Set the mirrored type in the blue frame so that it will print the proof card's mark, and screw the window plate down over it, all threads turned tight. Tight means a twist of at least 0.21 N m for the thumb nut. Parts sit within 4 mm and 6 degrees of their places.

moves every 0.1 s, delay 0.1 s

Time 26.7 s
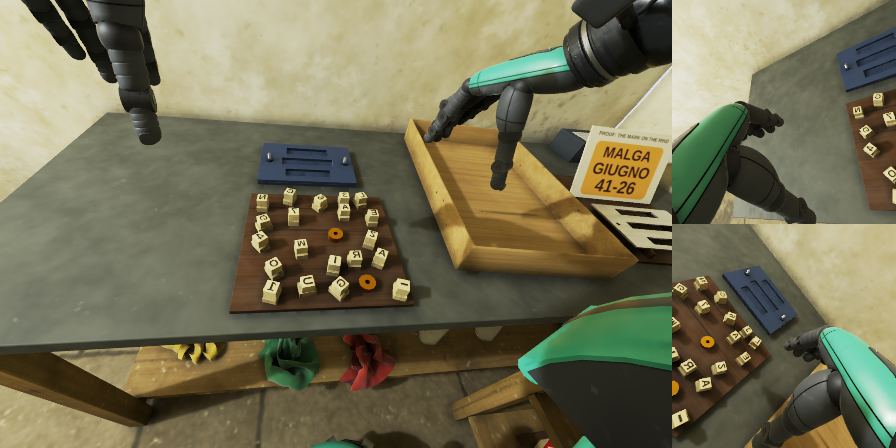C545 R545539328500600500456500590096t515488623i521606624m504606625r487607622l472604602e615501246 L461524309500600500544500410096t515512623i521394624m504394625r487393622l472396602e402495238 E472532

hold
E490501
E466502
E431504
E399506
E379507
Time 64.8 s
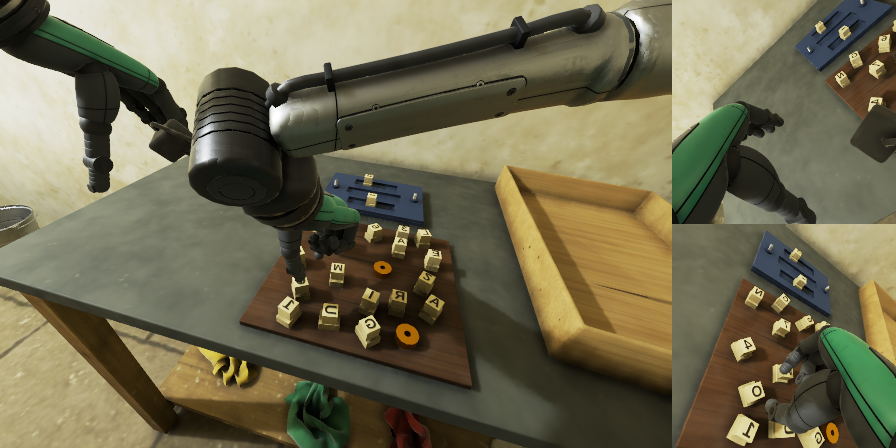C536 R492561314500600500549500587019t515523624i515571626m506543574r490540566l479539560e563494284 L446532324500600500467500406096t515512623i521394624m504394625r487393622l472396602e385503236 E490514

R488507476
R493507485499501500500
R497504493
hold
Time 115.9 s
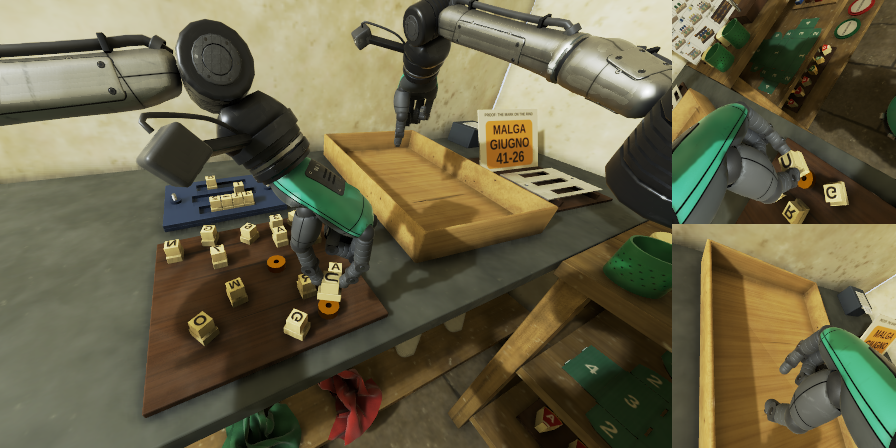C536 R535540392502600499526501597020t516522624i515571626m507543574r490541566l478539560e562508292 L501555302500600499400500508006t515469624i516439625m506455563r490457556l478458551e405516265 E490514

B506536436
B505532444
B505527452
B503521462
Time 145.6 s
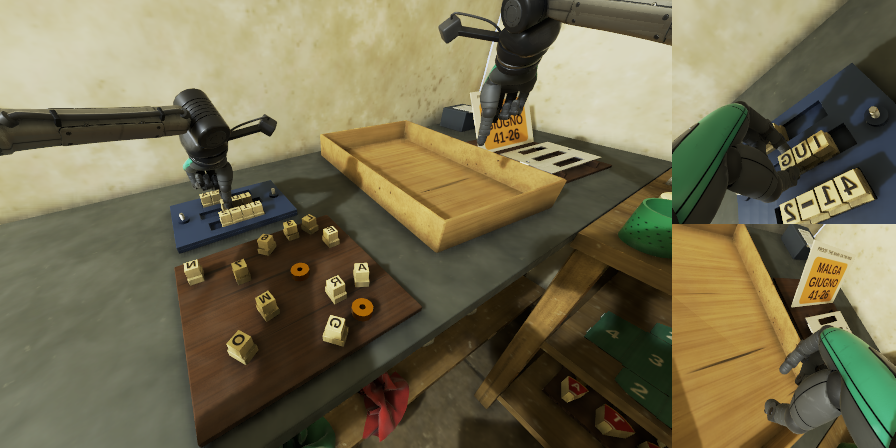C536 R570539380501600498546501589020t516522624i515571626m507543574r490541566l478539560e574508276 L438570373496600502553504415005t516467624i516438625m506455562r490457556l478458551e407512278 E503514

hold
hold
Lt502486496i501514496
Lt501495499i501505499
Lt500501500i500499500
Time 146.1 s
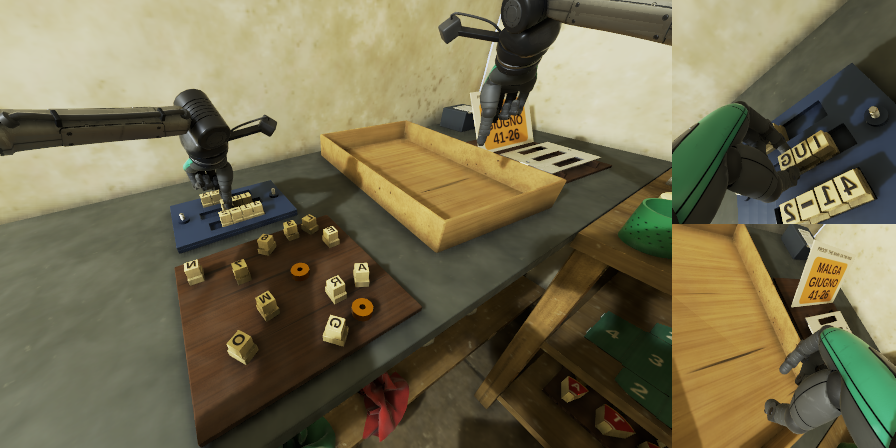C536 R570540380501600498546501589020t516522624i515571626m507543574r490541566l478539560e574508276 L438570373496600502553503415006t516467624i516438625m506455562r490457556l478458551e407512278 E503514

Lt500501500
Lt500502500i500499500
Lt500502500i500498500
Lt500507500i500494500m500501502r500501501l500501501
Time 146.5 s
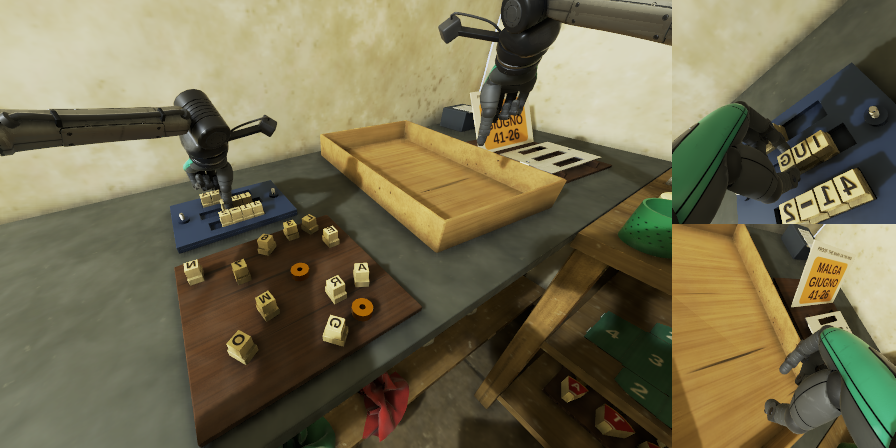C536 R570540380501600498546501589020t516522624i515571626m507543574r490541566l478539560e574508276 L438570373496600502553503415009t515469624i516436625m506455562r490457556l478458551e407512278 E503514

Lt500507500i500493500m500501505r500501502l500500503
Lt500506500i500496500m500501506r500502506l500501504
Li499498500m500500506r500501504l501502506
Lm500500506r500502507
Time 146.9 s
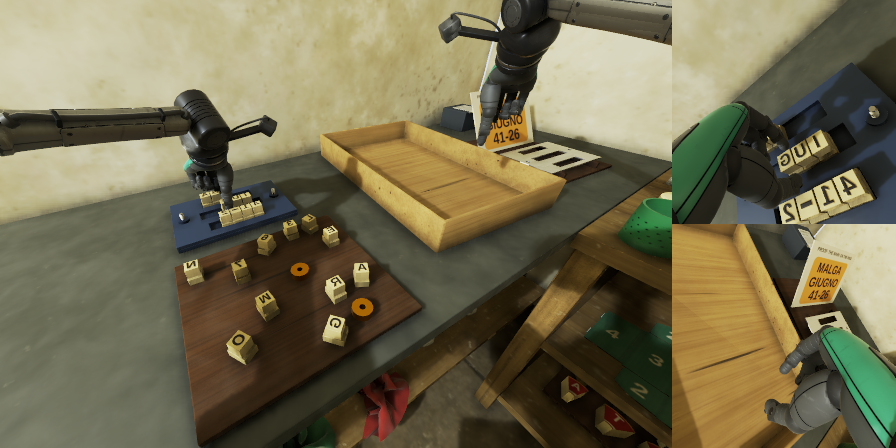C536 R570539380501600498546501589020t516522624i515571626m507543574r490541566l478539560e574508276 L438571373496600502553503415018t515476624i516429625m506456568r490458559l478459554e407512278 E503514

L500498500m500500505l501501502
Lm500500502r500501504l500500502
L500496499m500500502
L500494499r500500501
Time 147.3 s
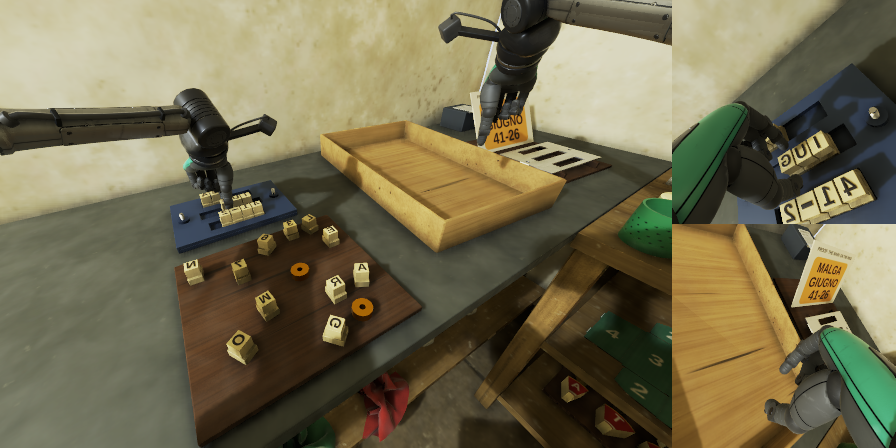C536 R570539380501600498546501589020t516522624i515571626m507543574r490541566l478539560e574508276 L438570373496600502553503415019t515477624i515429625m507456573r490460565l478461558e407512278 E503514

L500487499l501500501
L500483499
L500482496e500490496
L500484492
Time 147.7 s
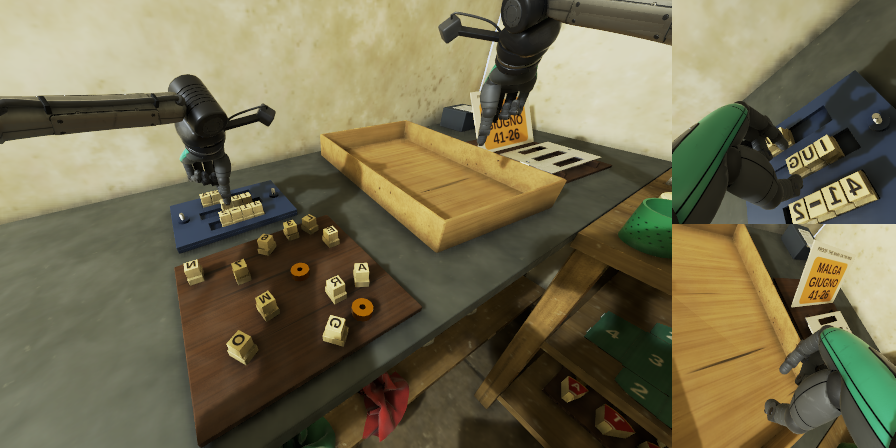C536 R570539380501600498546501589020t516522624i515571626m507543574r490541566l478539560e574508276 L438565373496600502553504415019t515477624i515429625m507456574r490460566l479461559e407511278 E503514

L501487483500501500500
L502490473
L502493463499502499500
L503495455499502499500
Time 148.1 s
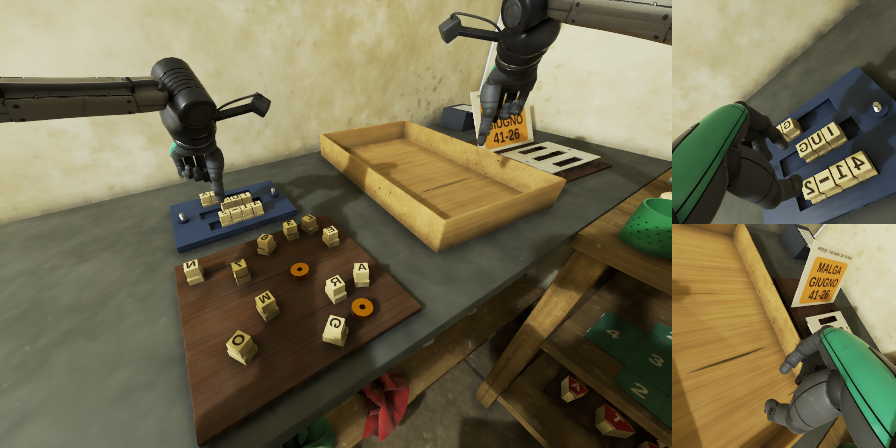C536 R570540380501600498546501589020t516522624i515571626m507543574r490541566l478539560e574508276 L438560365496600502552504415019t515477624i515429625m507456574r490460566l479461559e403507274 E503514

L503498447499503499500
L504500442499503499500
L503501443499503498500
L503501447
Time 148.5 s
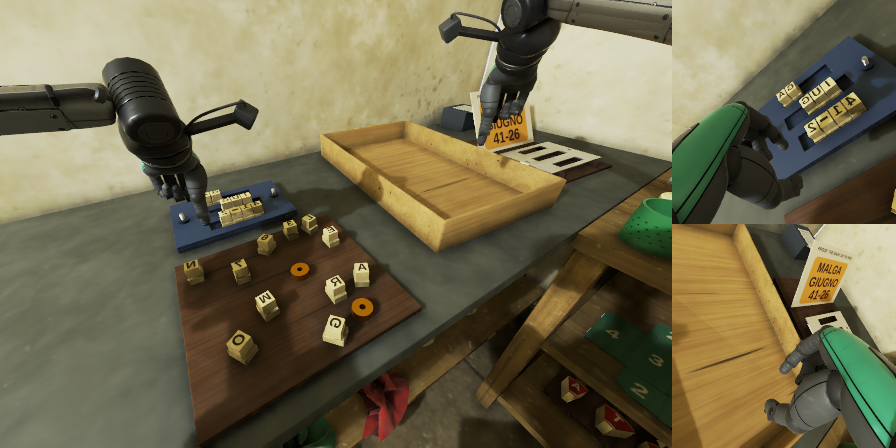C536 R570539380501600498546501589020t516522624i515571626m507543574r490541566l478539560e574508276 L439560343498600502549503413019t515477624i515429625m507456574r490460566l479461559e391507263 E503514

L502502455498502499500
L502505463
L502508473e488513490
L501509482499501500500e492514495
